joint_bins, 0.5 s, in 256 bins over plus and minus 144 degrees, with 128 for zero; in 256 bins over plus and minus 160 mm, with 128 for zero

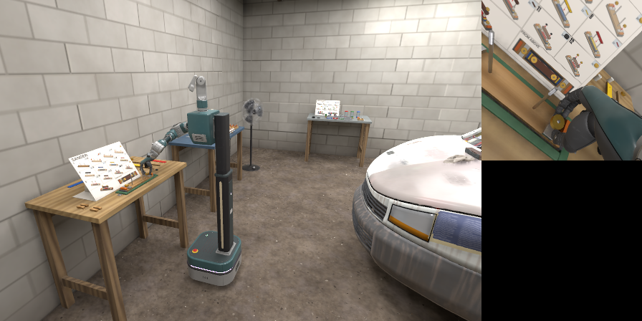R joints 68 6 -101 99 29 -84 96, 455 160 45, -1 0 -100, 99 11 -1, 29, tips 13 25 124, 24 69 126, 6 68 125, -10 40 60, -22 40 54. Torso joints 787. Base. Camera -758 1650 768, 29 -90 -33, -95 -31 0

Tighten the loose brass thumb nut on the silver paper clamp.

137 134 120 126 145 164 87 79 129 128 128 128 128 128 128 128 128 128 128 130 128 127 132 128 128 128 128
